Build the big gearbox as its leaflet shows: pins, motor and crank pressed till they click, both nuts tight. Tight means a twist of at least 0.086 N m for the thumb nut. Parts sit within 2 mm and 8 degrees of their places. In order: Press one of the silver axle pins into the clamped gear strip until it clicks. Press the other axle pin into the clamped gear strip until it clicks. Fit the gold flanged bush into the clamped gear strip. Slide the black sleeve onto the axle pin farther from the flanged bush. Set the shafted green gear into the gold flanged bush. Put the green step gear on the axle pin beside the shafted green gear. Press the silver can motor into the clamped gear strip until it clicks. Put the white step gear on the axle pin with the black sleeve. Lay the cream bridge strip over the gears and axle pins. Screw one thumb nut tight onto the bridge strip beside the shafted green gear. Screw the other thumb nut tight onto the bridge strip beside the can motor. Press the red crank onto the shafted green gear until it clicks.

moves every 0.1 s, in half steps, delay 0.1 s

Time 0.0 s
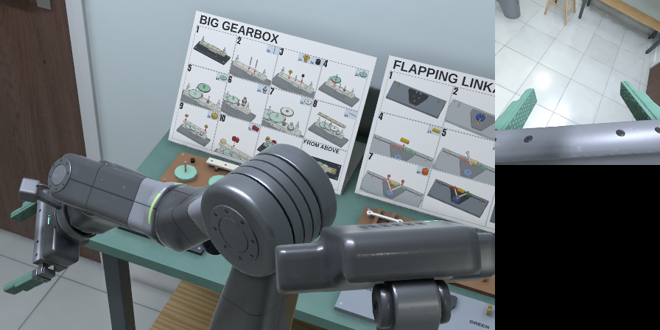C541 R416731465426566515493471595110e507640395

hold
B501502497
B503505490
B507511480
B511516470
B514521460
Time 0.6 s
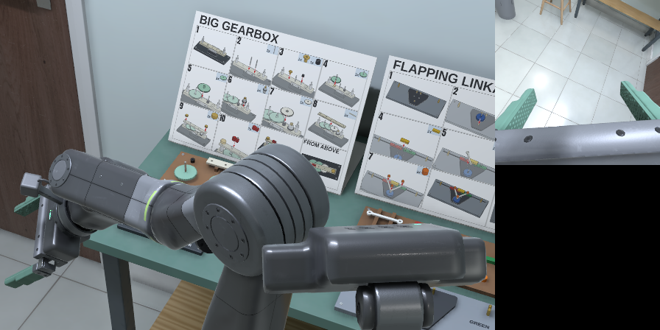C541 R416731471427565519499471596110e503640395

B517526451
B520530444
B522533438
B524535432
B527537427
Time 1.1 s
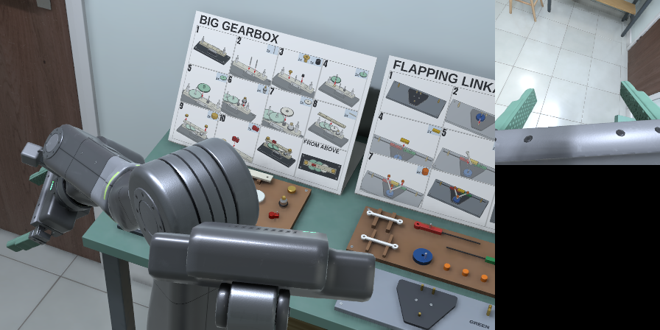C541 R416731489432566533518471594110e489640398

B528539424
B528540422
B529540422
B529540423
B527539425
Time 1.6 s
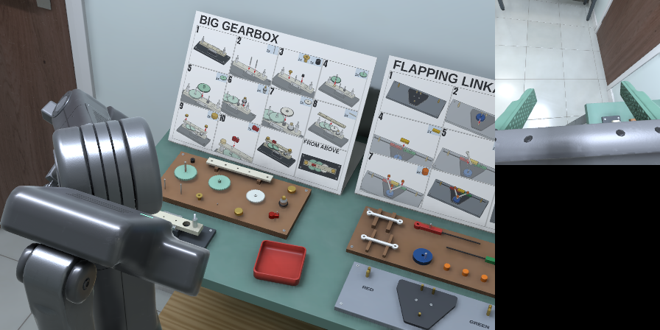C541 R425731520446566553547471583110e463640411

B526537428
B524534433
B522531439
B519528446
B516524454
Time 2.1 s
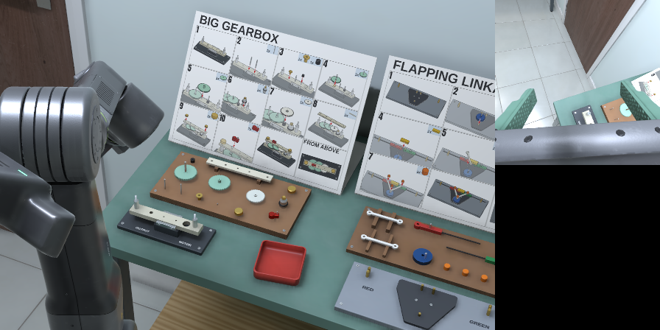C541 R438731540461566565566471569110e448640425

B513520462
B509515472
B506510482
B503504492
hold
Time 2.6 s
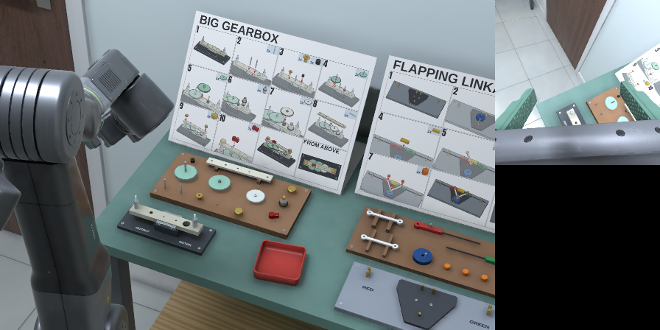C541 R445731547468566568572471563110e443640431

hold
hold
hold
hold
R500508500e500508500
R500522500e500522500
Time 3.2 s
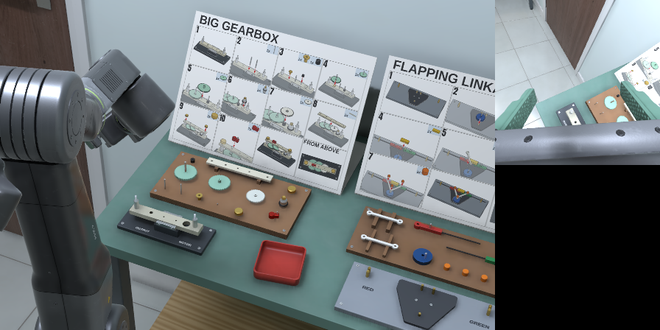C541 R445731546468566568572471563110e444640431

R500538500e501536501
R500546500e500542503
R500546500e500542503
R501540499e499540499
R501526499e498536493
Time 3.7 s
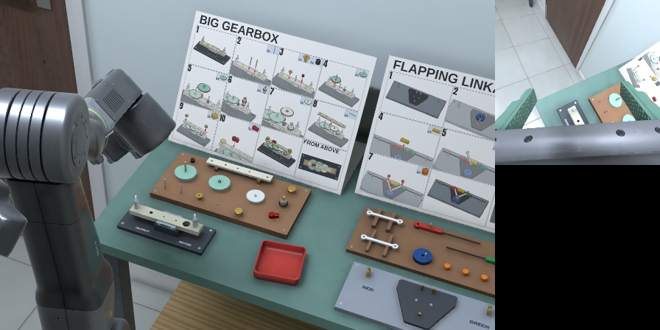C541 R445743546468566568572471563110e444651432

hold
hold
hold
hold
hold
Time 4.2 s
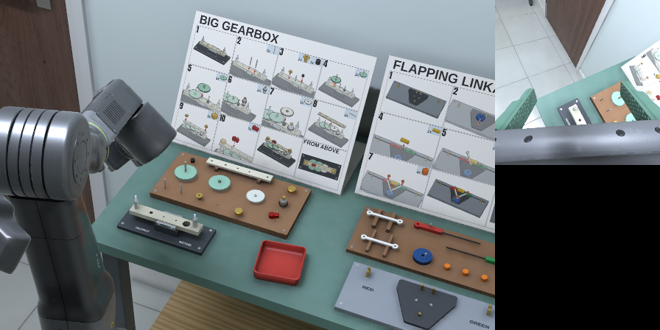C541 R445745546468566568572471563110e444653431

R503502497498498493500
R505504494495496485500
R507504490495492476500
R511504488495490470500
R512504487492490468500
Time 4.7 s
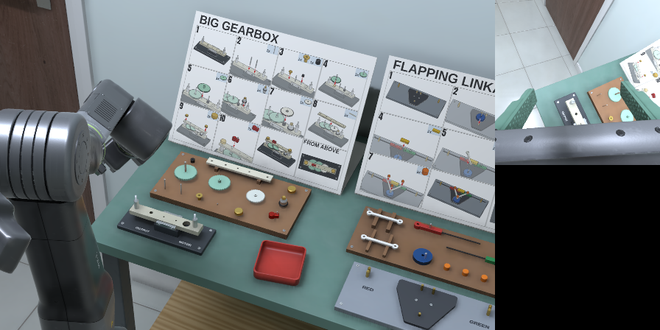C541 R446745545474572565565463567110e444654429

R512504487492490468500
R514502488493490466500
R514502488492490465500
R514502488492490465500
R514502488493490466500
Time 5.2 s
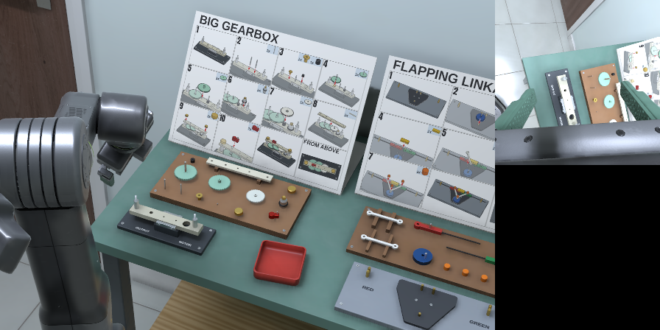C541 R449746542491581558546452575110e445654427

R514504488493490466500
R514502488493490466500
R514502488492490468500
R514500488493490469500
R511500491493492475500
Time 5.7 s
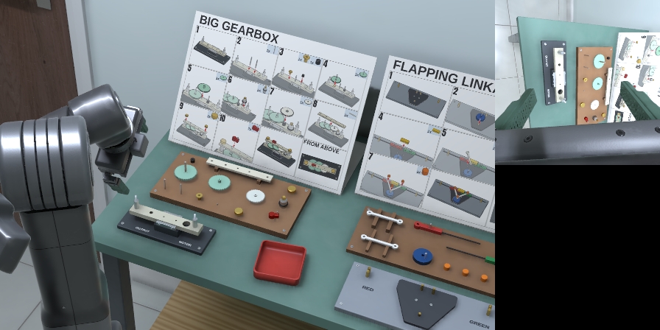C541 R453747538514585551519447582110e447654427

R508500494495494482500
R506500497498498490500
hold
R500500500500500500500
hold
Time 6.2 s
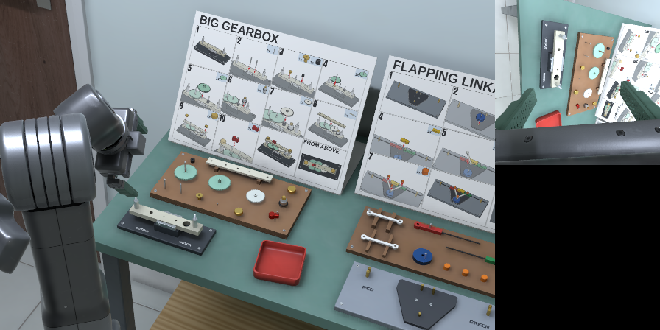C541 R455747537522584550510447584110e447654428

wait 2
R508512512494502503460
R515526528488506508460
R522542547481510512460
R526552560476512514460
R530556565474512517460
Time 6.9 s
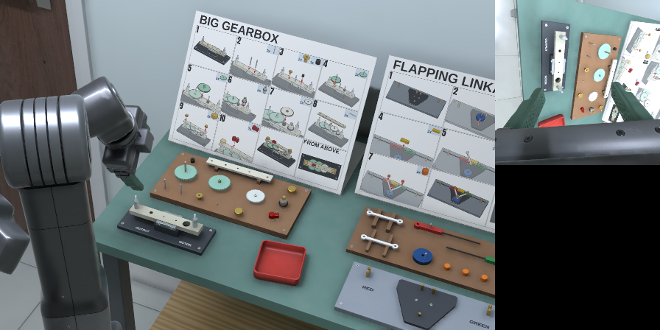C541 R458754545519590539518458589065e443654447

R531556564474512517463
R531556564474512517500
R529556563472514515500
R526552557472514515500
R523550549475512515500
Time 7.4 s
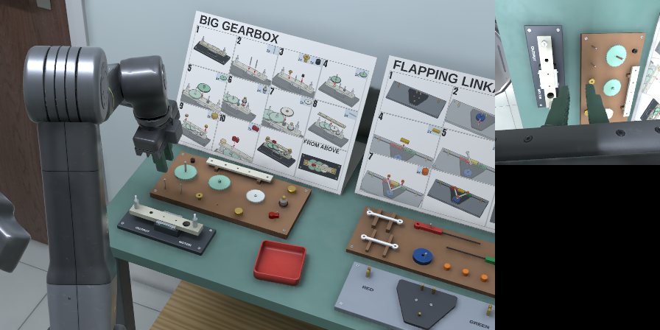C541 R466768561508599515532483593021e444660476

R520558540483508512500
R517568535492504506500
R511560524
R506546511500500500500
R501524501
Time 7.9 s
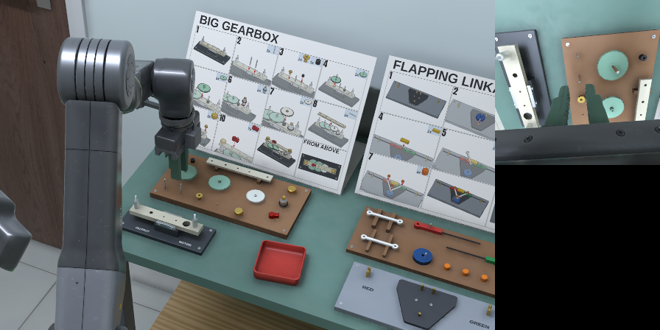C541 R471786573500600500539500592021e449674501

hold
R500498497
hold
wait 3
R500496497
hold
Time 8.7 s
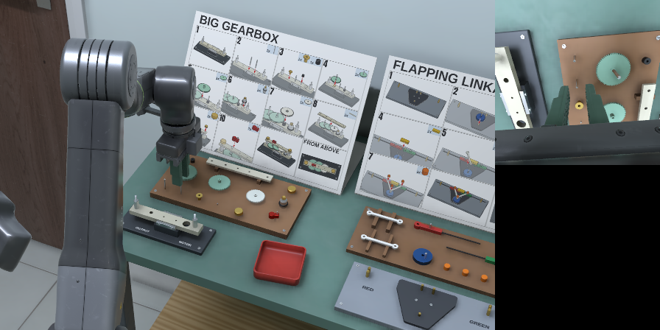C541 R471788573500600500539500592021e449674501

hold
hold
R500518497
R501536496
R501534499
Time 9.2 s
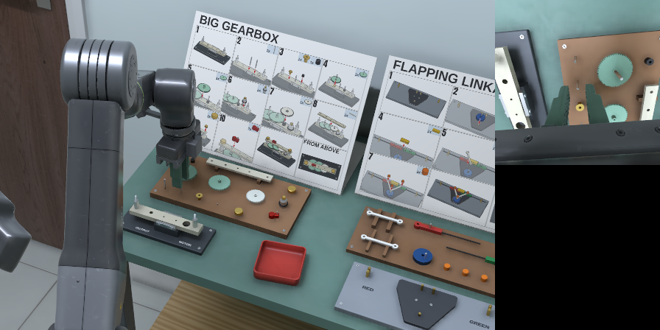C541 R471791572500600500539500592021e449675502

R500522497
R500510497
R500502497
hold
R499500499500502500480
hold
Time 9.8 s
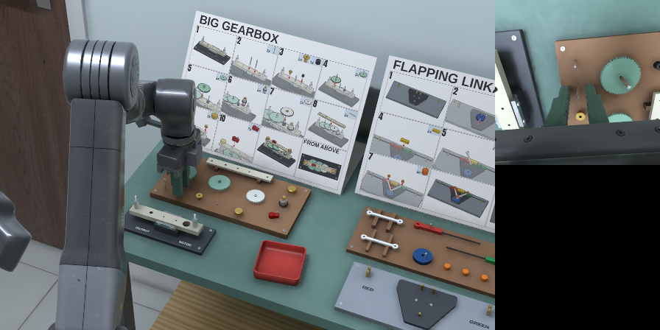C541 R471796572500600500539500592021e449677505

R501498499
hold
hold
hold
hold
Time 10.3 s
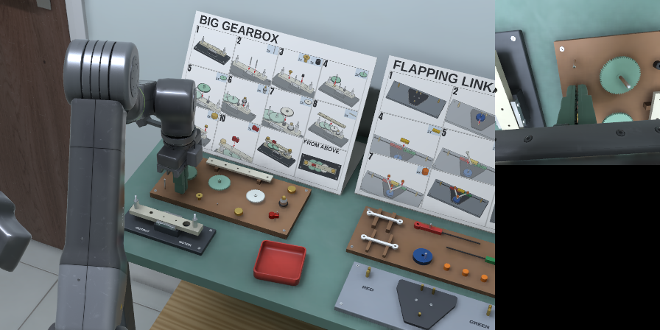C541 R471796572500600500540500592002e449677505

hold
R500476497
R498454490
R498444458
R498450425
R498466405
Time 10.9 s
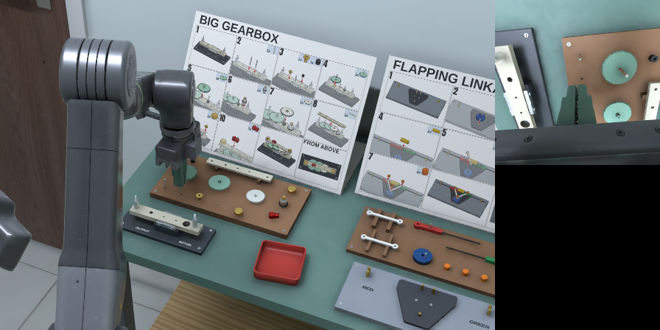C541 R471786566500600500540500592002e449669494

R497488400
R497506421
R498514449
R499512475
hold
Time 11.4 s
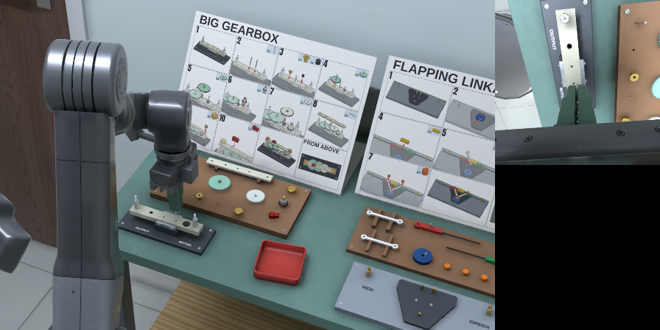C541 R470785547500600500540500592002e448663483

hold
hold
hold
R499502499
R499506499
R501508499
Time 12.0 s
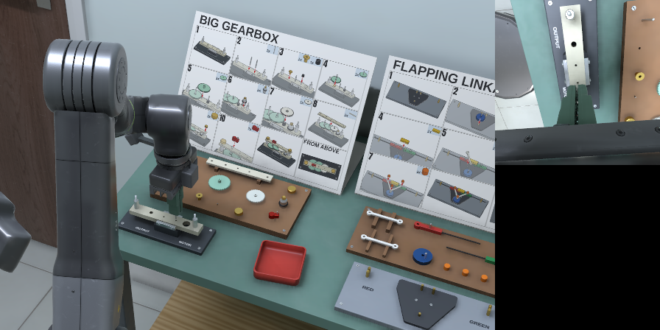C541 R470786546500600500540500592002e448663483

R501508499
hold
R500502497
hold
hold
R500508497
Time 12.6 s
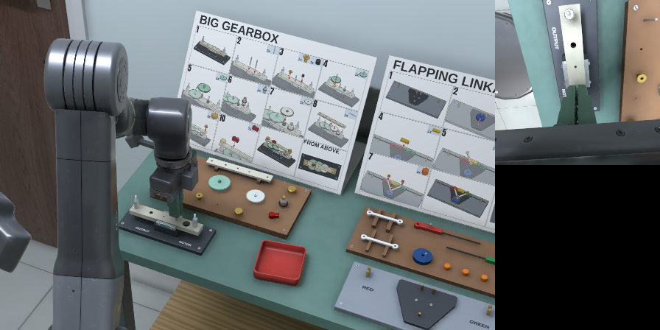C541 R470788546500600500540500592002e448664484

R500514497
R500518497
R500520497
R500516497
hold
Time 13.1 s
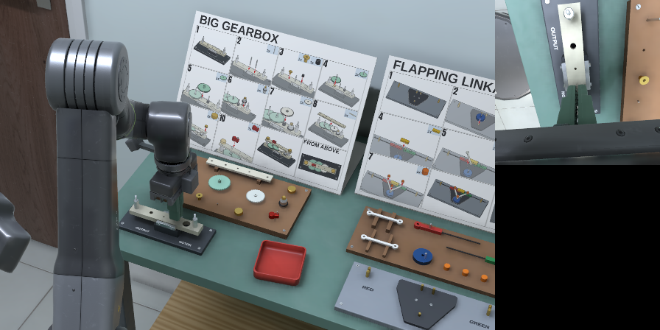C541 R470790546500600500540500592002e448664485

hold
R500504497
R500498497
R500496497
hold
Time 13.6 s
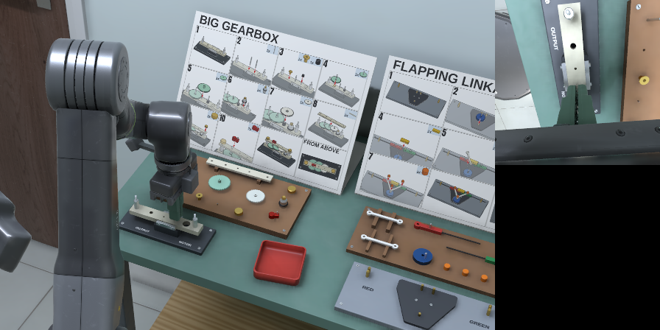C541 R470790546500600500540500592002e448664485

hold
R500496497500498500513
hold
hold
hold
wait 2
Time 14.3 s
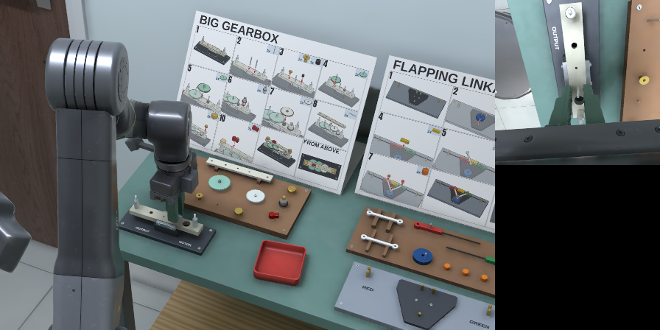C541 R470789546500600500539500592015e448664485

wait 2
R500476500
R499452504
R493438526
R485440557500500500506
R478464583
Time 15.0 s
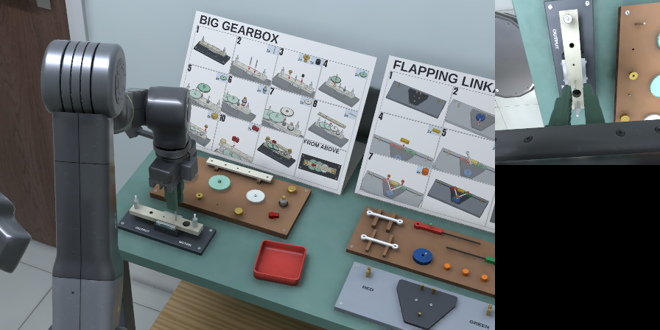C541 R469779550500600500539500592015e447663482

R474494596
R474524596
R478544583
R485552552
R494548521
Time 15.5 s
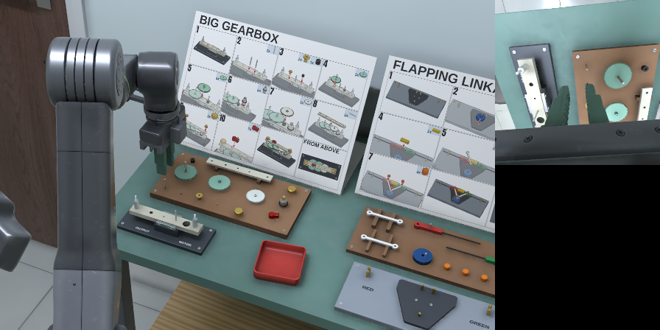C541 R462783575500600499539501592021e445674501

R500526503
hold
hold
R501500499
hold
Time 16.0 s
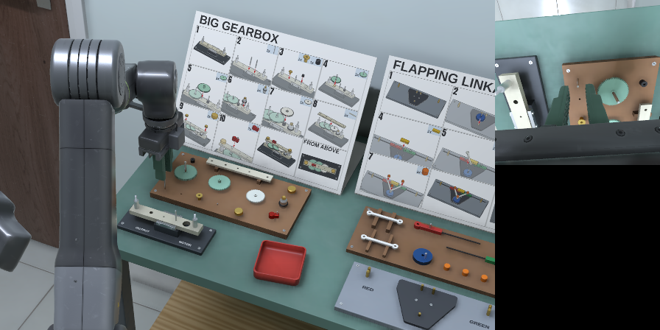C541 R462788576500600500539500592021e445675503

hold
hold
R500518497
R500536497
R501534499
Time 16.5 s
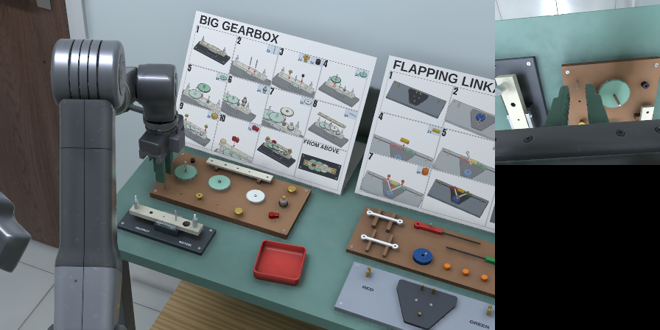C541 R462792576500600500539500592021e445677505

R501520499
R500510497
hold
hold
R501500499501502501480
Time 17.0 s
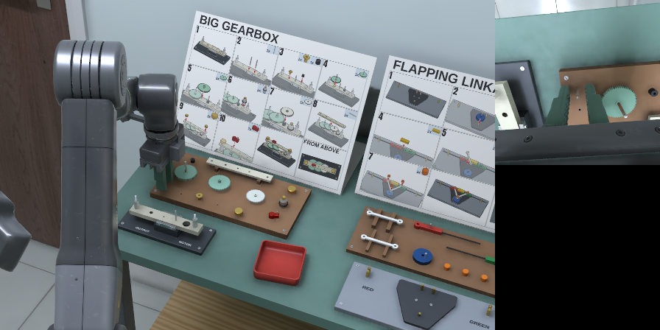C541 R462795576500600500539500592021e445678506

hold
R500498497500500500500
hold
hold
hold
R500476497
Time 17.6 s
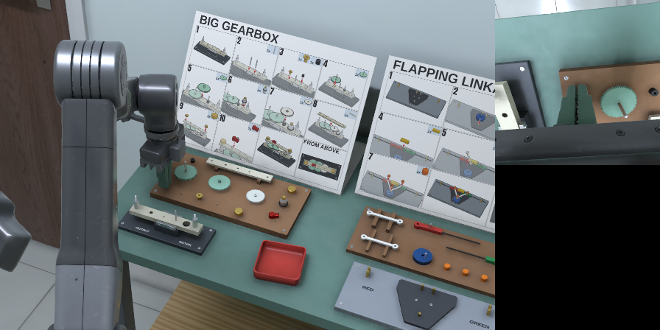C541 R462795576500600500539500592002e445678506

R501452490
R502444456
R504450422
R506466402
R507488398
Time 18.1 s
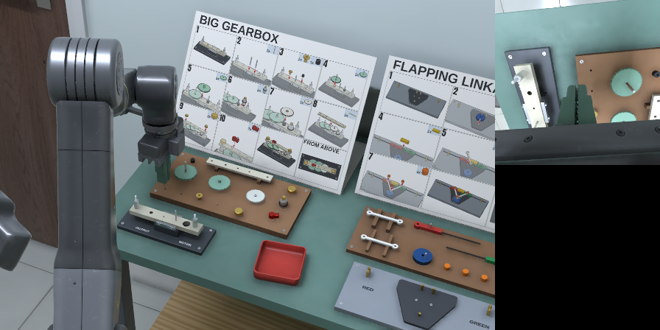C541 R463784565500600501540500592002e445667491

R505506418
R502514445
R500512473
hold
hold
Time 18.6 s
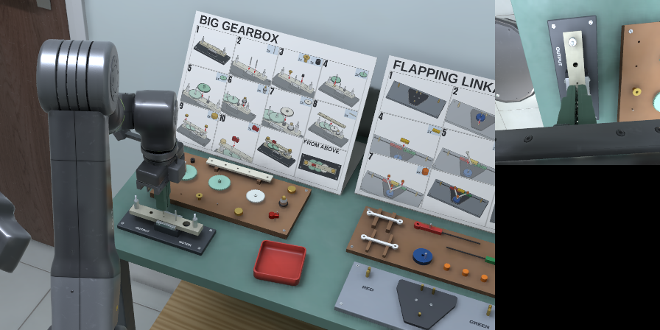C541 R464786549500600500540500592002e446663483

hold
hold
R500502497
R500506497
R501508499
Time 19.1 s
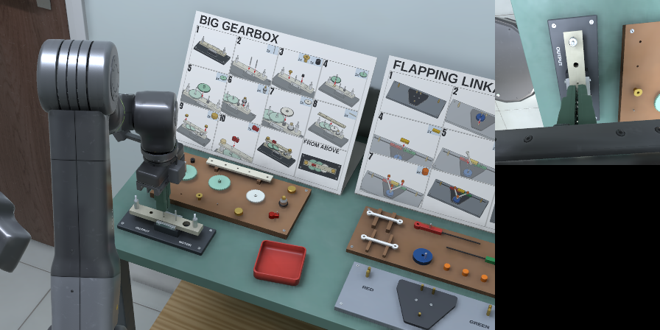C541 R464787549500600500540500592002e446664484

R500508500
hold
hold
hold
R500508497
R500514497
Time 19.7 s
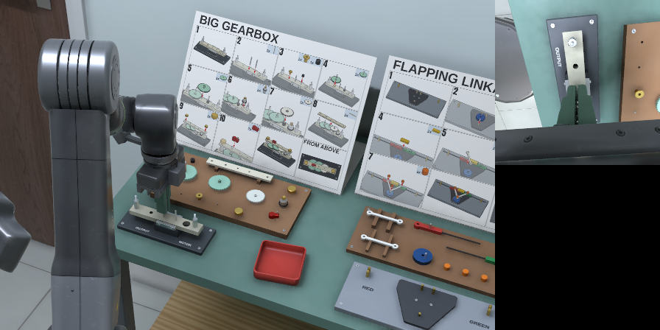C541 R464788549500600500540500592002e446664485

R500518497
R500520497
R500516497
hold
hold
R500504497
